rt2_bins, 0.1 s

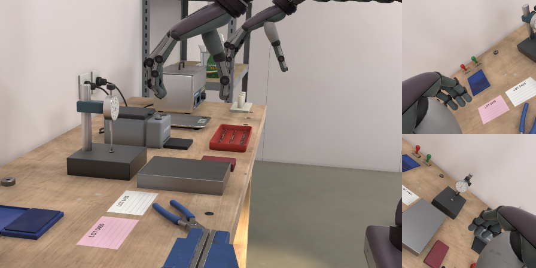R 473 -298 274, 0 0 -100, 100 0 0, 114, tips 15 -24 137, 21 109 141, 4 109 141, -13 110 136, -28 111 118. L 555 118 270, 0 0 -100, -100 -8 0, 91, tips 15 11 139, 21 -95 141, 4 -94 141, -12 -95 136, -27 -99 121. Camera 396 955 409, 16 -96 -24, -98 -18 3

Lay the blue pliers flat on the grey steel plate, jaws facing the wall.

0 128 128 128 128 128 128 0 128 128 128 128 128 128 128 128 128 128 128 128 128 128 128 132 121 114 128 129 142 87 128 119 129 128 133 128 128 131 128 128 128 128 128 128 128
